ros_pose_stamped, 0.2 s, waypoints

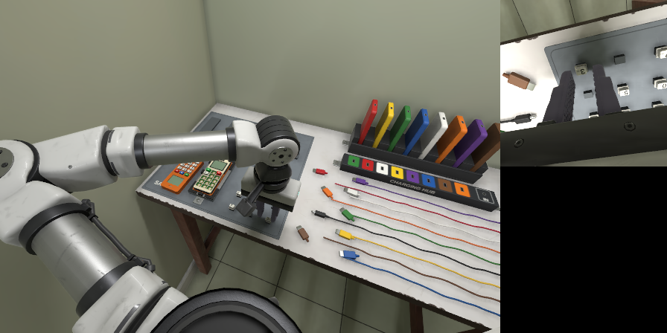R 513 -129 42, 0 0 -100, 60 80 1, 22. Base. Camera 247 -20 513, 66 -17 -74, -25 -97 0
pose: {position: {x: 0.5126, y: -0.1293, z: 0.0420}, orientation: {x: 0.314, y: 0.949, z: 0.003, w: 0.002}}
gripper: {position: 0.0224}
base: {forward: 0.0000, left: 0.0000, turn_left: 0.000}

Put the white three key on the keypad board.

pose: {position: {x: 0.5101, y: -0.1311, z: 0.0374}, orientation: {x: 0.314, y: 0.949, z: 0.001, w: 0.000}}
base: {forward: 0.0001, left: 0.0000, turn_left: 0.000}
